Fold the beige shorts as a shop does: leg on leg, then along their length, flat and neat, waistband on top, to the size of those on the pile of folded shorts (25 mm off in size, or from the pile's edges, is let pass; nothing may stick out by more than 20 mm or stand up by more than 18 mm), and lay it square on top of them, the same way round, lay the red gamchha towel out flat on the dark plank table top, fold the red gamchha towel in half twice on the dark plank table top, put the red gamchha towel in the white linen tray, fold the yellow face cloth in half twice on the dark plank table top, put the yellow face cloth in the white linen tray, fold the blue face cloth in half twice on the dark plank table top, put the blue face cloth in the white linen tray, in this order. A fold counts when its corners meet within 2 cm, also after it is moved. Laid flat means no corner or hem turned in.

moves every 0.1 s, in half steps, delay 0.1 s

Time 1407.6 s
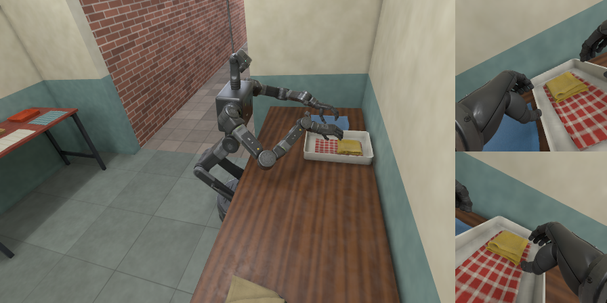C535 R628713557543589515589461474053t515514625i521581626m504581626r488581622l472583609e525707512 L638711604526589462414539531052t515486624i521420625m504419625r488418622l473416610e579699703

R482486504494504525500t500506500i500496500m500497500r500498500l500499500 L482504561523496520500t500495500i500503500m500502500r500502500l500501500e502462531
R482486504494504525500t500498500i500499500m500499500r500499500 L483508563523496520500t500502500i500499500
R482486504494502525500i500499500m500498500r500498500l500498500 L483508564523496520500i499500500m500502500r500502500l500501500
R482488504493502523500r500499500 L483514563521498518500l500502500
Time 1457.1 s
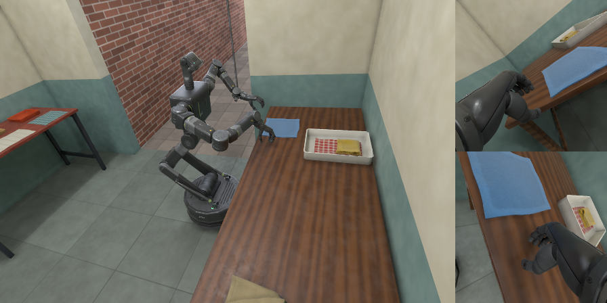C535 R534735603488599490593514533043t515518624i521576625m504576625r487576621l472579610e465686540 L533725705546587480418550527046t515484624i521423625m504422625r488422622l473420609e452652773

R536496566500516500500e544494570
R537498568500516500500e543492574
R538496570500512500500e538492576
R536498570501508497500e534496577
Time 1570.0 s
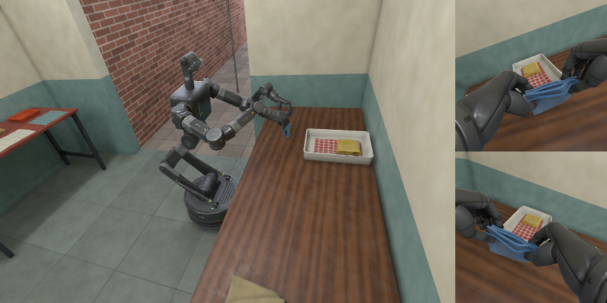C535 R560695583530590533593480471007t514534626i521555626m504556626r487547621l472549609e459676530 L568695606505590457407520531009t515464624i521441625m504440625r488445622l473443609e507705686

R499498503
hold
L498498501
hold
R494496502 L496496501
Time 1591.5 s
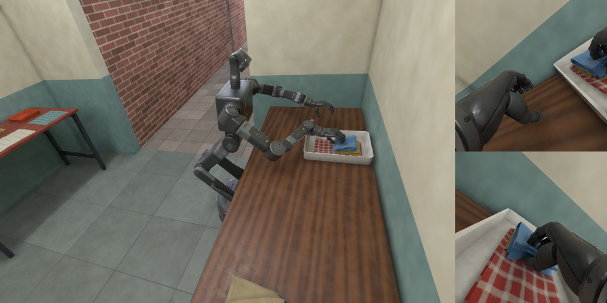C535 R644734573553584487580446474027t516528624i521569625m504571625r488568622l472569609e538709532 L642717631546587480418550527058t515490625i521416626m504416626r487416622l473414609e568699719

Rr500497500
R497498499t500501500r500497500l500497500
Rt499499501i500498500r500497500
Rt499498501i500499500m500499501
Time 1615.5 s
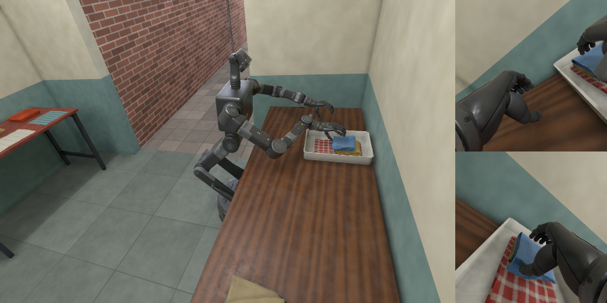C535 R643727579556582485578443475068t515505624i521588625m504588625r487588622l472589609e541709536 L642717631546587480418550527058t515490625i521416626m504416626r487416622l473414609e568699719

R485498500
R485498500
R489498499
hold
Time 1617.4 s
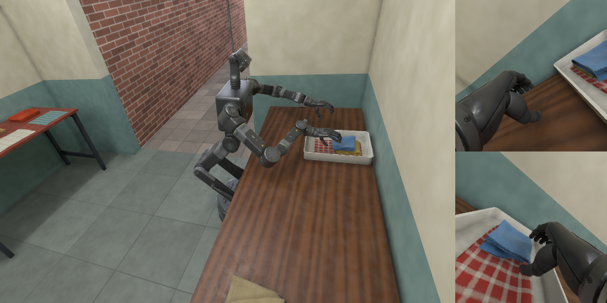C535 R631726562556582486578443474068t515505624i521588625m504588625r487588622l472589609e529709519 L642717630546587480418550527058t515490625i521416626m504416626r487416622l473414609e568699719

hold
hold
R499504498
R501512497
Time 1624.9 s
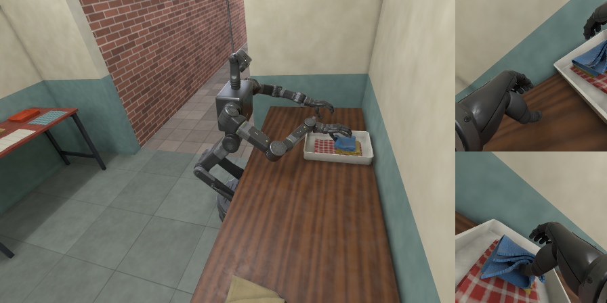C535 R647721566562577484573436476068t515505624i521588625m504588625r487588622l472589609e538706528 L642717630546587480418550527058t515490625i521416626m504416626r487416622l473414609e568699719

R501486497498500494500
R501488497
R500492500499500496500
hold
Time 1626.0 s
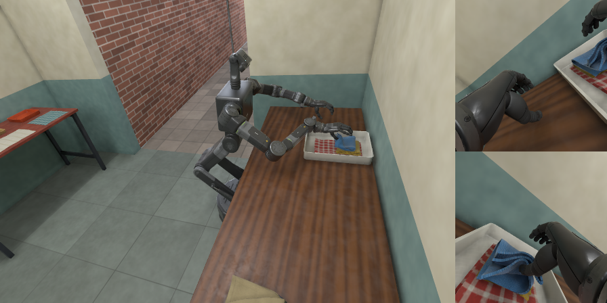C535 R648719566565574483571433477068t515505624i521588625m504588625r487588622l472589609e538706528 L642717630546587480418550527058t515490625i521416626m504416626r487416622l473414609e568699719

R496504499501500504500
R494506502501500504500
R494506502502500506500e504494499
R496508499502500506500
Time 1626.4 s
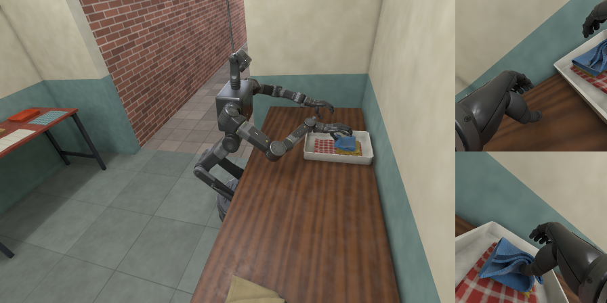C535 R647720566563576483572435477068t515505624i521588625m504588625r487588622l472589609e538706528 L642717630546587480418550527058t515490625i521416626m504416626r487416622l473414609e568699719

R495508497501500504500
R496510499501500504500
R494510502502500506500
R496510501502500506500
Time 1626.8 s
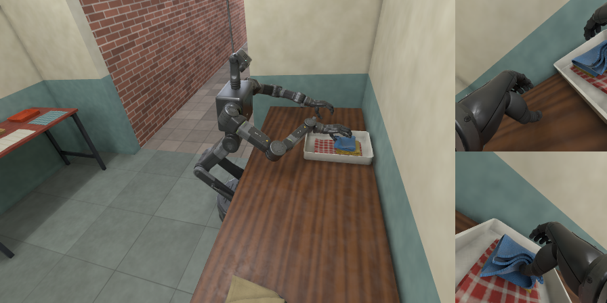C535 R647723566560578484574438476067t515505624i521588625m504588625r487588622l472589609e539706528 L642717630546587480418550527058t515490625i521416626m504416626r487416622l473414609e568699719

R496510499501500504500
R496510499501500504500
R496508499501500504500
R496508499501500504500
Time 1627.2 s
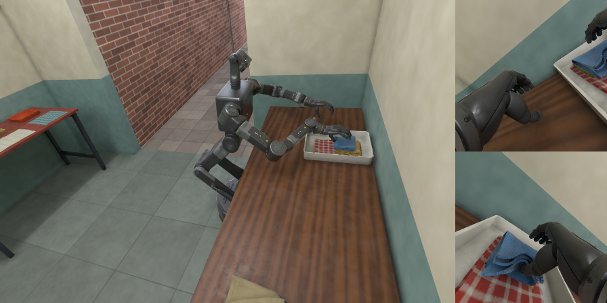C535 R646725567558580485577441475067t515506624i521588625m504588625r487588622l472589609e539706528 L642717631546587480418550527058t515490625i521416626m504416626r487416622l473414609e568699719

R496510499
R494510500501500502500
R491510499
R491508497
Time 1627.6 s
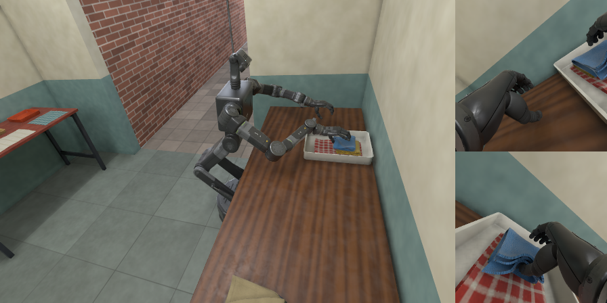C535 R646727567556582485578442475067t515506624i521588625m504588625r487588622l472589609e538707529 L642717631546587480418550527058t515490625i521416626m504416626r487416622l473414609e568699719

R489506497
R489504497
R488504495
R488506495
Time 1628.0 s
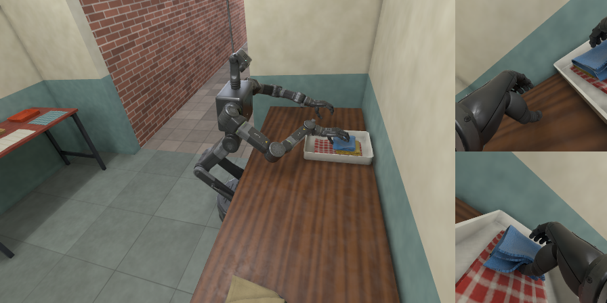C535 R644729567556582485578443475067t515506624i521588625m504588625r487588622l472589609e537708528 L642717630546587480418550527058t515490625i521416626m504416626r487416622l473414609e568699719

R488506495
R490506495
R489504493
R487504494
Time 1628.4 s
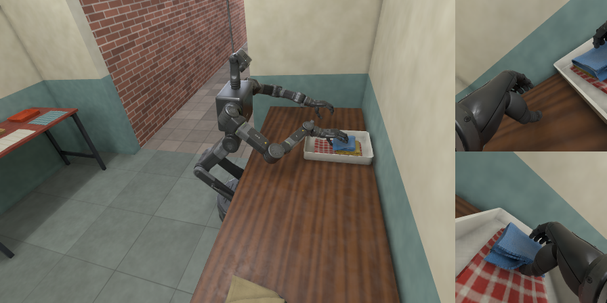C535 R642731566556582485578443475067t515506624i521588625m504588625r487588622l472589609e535709527 L642717630546587480418550527058t515490625i521416626m504416626r487416622l473414609e568699719

R490506495
R492508494
R496508495e498498494
R497506497
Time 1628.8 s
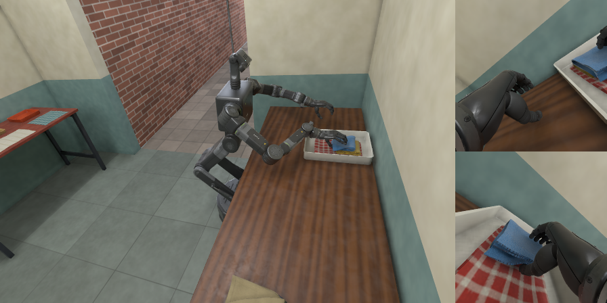C535 R641732565556582485578443475067t515506624i521588625m504588625r487588622l472589609e534710526 L642717630546587480418550527058t515490625i521416626m504416626r487416622l473414609e568699719

R499502496
hold
hold
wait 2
R500498500
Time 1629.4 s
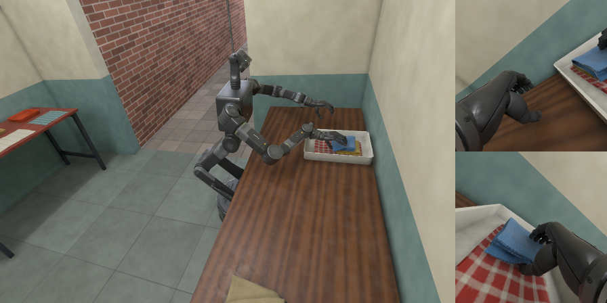C535 R640734564556582485578443475067t515506624i521588625m504588625r487588622l472589609e534710525 L642717630546587480418550527058t515490625i521416626m504416626r487416622l473414609e568699719

R501498502502500499500
R503498503
R503498503
R503498503
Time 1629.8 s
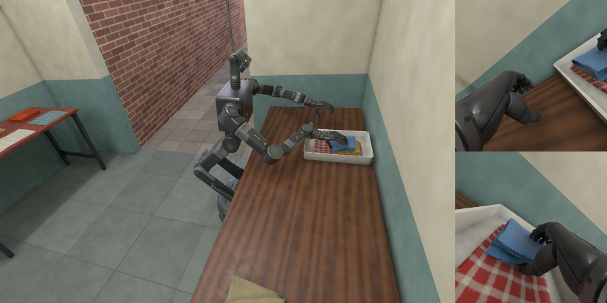C535 R641734565556582486578443475067t515506624i521588625m504588625r487588622l472589609e534710526 L642717631546587480418550527058t515490625i521416626m504416626r487416622l473414609e568699719

R504496505
R504496505
R504496505
R503498503
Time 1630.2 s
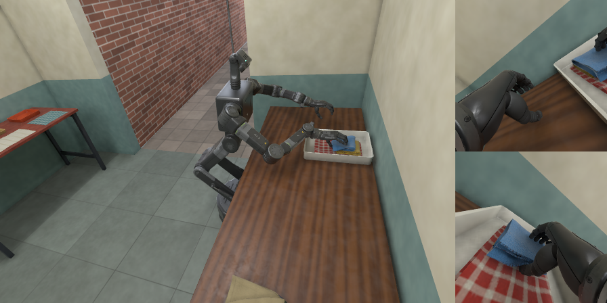C535 R642734566556582486578443475067t515506624i521588625m504588625r487588622l472589609e535710527 L642717631546587480418550527058t515490625i521416626m504416626r487416622l473414609e568699719

R503498503
R503498503
R504496505
R504498505
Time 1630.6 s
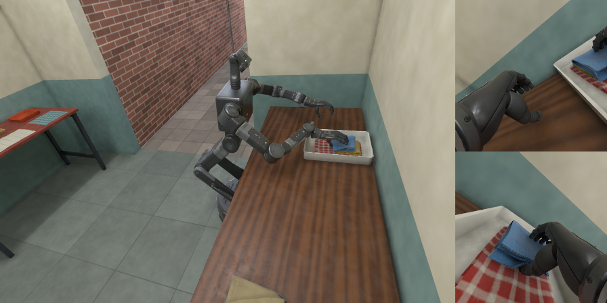C535 R643734567556582486578443475067t515506624i521588625m504588625r487588622l472589609e536710528 L642717630546587480418550527058t515490625i521416626m504416626r487416622l473414609e568699719

R502498506
R501498504
hold
R498496501
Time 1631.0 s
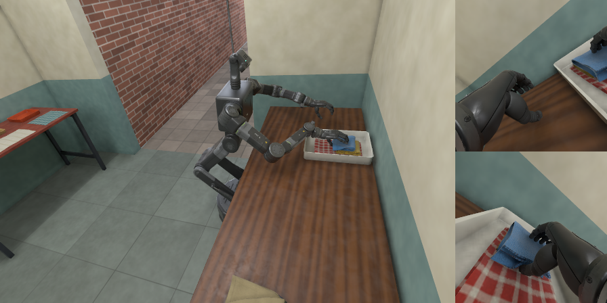C535 R644734568556582486578443475067t515506624i521588625m504588625r487588622l472589609e537710529 L642717630546587480418550527058t515490625i521416626m504416626r487416622l473414609e568699719

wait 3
R500498500
R503498501
R505498503
R505498503
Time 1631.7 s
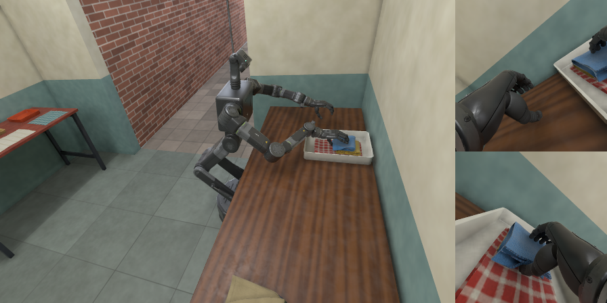C535 R645734568556582486578443475067t515506624i521588625m504588625r487588622l472589609e537710530 L642717630546587480418550527058t515490625i521416626m504416626r487416622l473414609e568699719

R503496501
R500494500
R499490498
R501488497
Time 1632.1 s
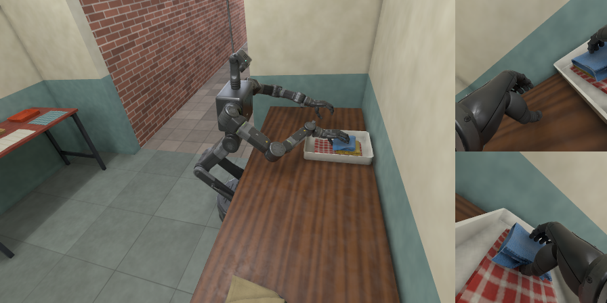C535 R646733569556582486578443475067t515506624i521588625m504588625r487588622l472589609e538710531 L642717630546587480418550527058t515490625i521416626m504416626r487416622l473414609e568699719

R501488497
R501490497
R499490498
R501488497
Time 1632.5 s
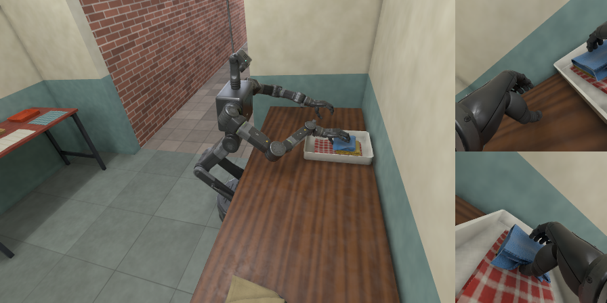C535 R646732568556582486578443475067t515506624i521588625m504588625r487588622l472589609e538709531 L642717630546587480418550527058t515490625i521416626m504416626r487416622l473414609e568699719

R501488497
R501490497
R500490500
R499490498
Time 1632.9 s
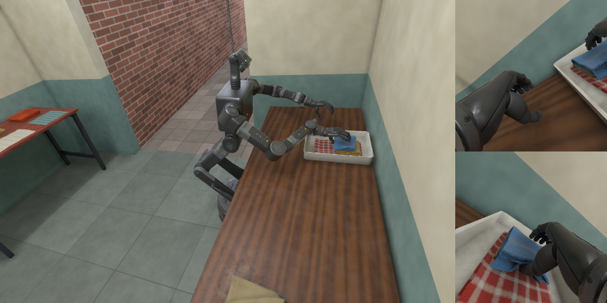C535 R647730568556582486578443475067t515506624i521588625m504588625r487588622l472589609e539708531 L642717630546587480418550527058t515490625i521416626m504416626r487416622l473414609e568699719

R499490498
R501490497
hold
R499492498
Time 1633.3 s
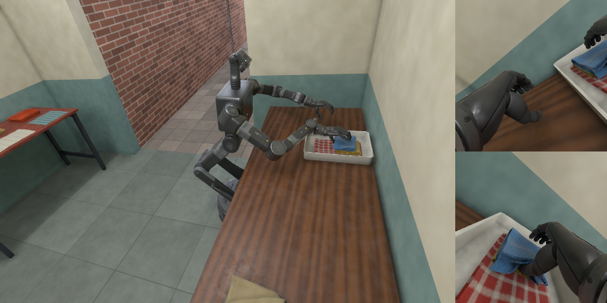C535 R647728568556582486578443475067t515506624i521588625m504588625r487588622l472589609e539707531 L642717630546587480418550527058t515490625i521416626m504416626r487416622l473414609e568699719

hold
hold
hold
hold
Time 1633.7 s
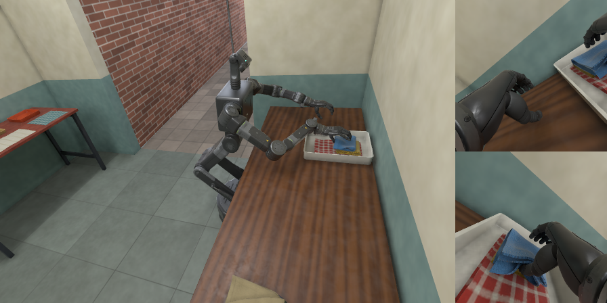C535 R647728568556582486578443475067t515506624i521588625m504588625r487588622l472589609e539707531 L642717630546587480418550527058t515490625i521416626m504416626r487416622l473414609e568699719

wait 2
R498498501
R497500503
R496500506
R494500508
R492500509498500501500
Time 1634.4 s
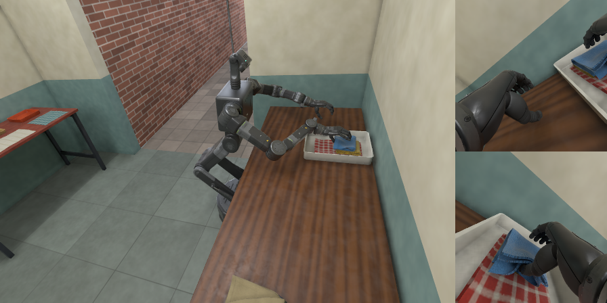C535 R647728569556582486578443475067t515506624i521588625m504588625r487588622l472589609e539707531 L642717630546587480418550527058t515490625i521416626m504416626r487416622l473414609e568699719

R493502511e504496505
R493502511
R495502510
R495502510
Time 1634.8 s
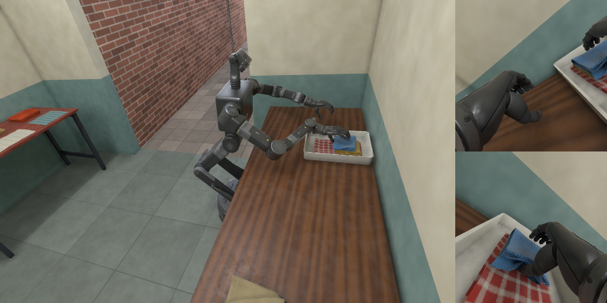C535 R646729571556582485578443475067t515506624i521588625m504588625r487588622l472589609e540707532 L642717631546587480418550527058t515490625i521416626m504416626r487416622l473414609e568699719

R495502510
R495502510
R495502510
R495502510
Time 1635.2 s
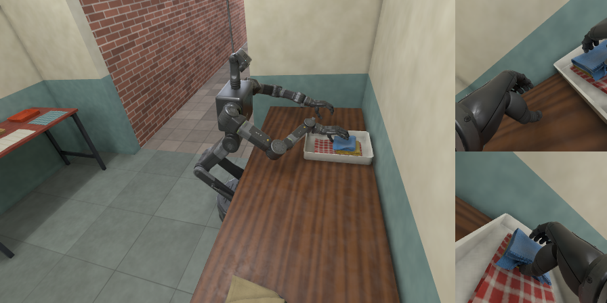C535 R646730573555582485578443475067t515506624i521588625m504588625r487588622l472589609e540708533 L642717631546587480418550527058t515490625i521416626m504416626r487416622l473414609e568699719

R495502512
R495502512
R497500511
R497500509
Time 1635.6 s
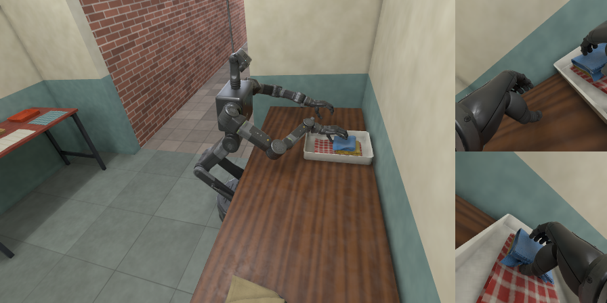C535 R645731576555582485578443475067t515506624i521588625m504588625r487588622l472589609e540709535 L642717630546587480418550527058t515490625i521416626m504416626r487416622l473414609e568699719

R497500511
R497502511
R497500511
R499500511
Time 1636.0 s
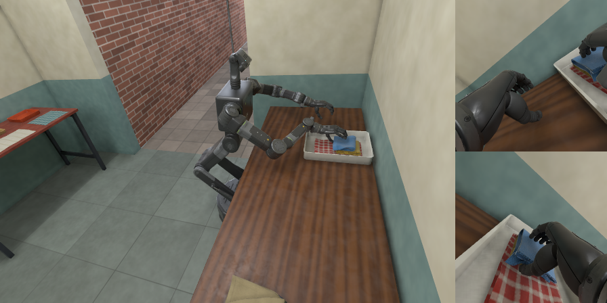C535 R645731578555582485578443475067t515506624i521588625m504588625r487588622l472589609e541709537 L642717630546587480418550527058t515490625i521416626m504416626r487416622l473414609e568699719

R499500511
R499500511
R499498511
R502498512
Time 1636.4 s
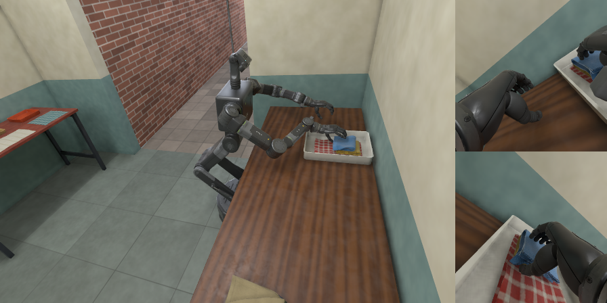C535 R645732580555582485578443475067t515506624i521588625m504588625r487588622l472589609e541710538 L642717631546587480418550527058t515490625i521416626m504416626r487416622l473414609e568699719

R502498512
R501498510
R501498510
R501498510
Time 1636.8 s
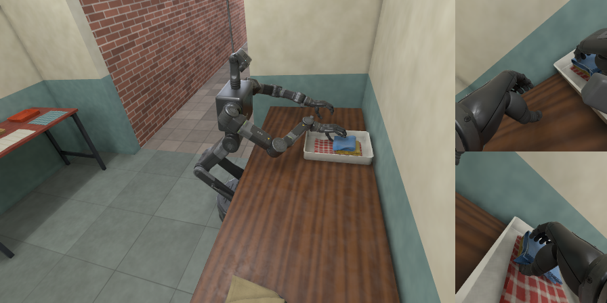C535 R646732583555582485578443475067t515506624i521588625m504588625r487588622l472589609e542710541 L642717631546587480418550527058t515490625i521416626m504416626r487416622l473414609e568699719

R502496512
R501496510
R501496510e509492510
R501498510
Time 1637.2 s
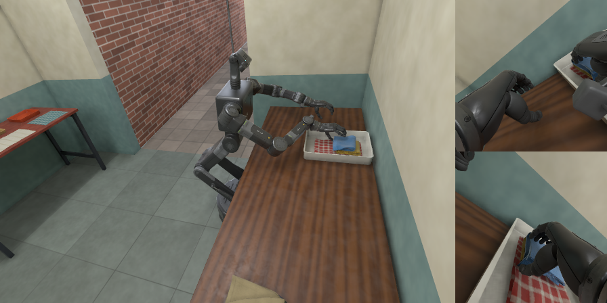C535 R647732585555582485578443475067t515506624i521588625m504588625r487588622l472589609e543709543 L642717631546587480418550527058t515490625i521416626m504416626r487416622l473414609e568699719

R502498512
R501498510
R500498506
R499498503
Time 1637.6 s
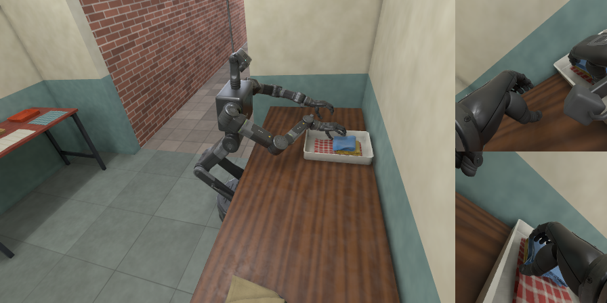C535 R648732587555582485578443475067t515506624i521588625m504588625r487588622l472589609e544709545 L642717630546587480418550527058t515490625i521416626m504416626r487416622l473414609e568699719

R498498501
hold
hold
R490492501
R480488504502500499500
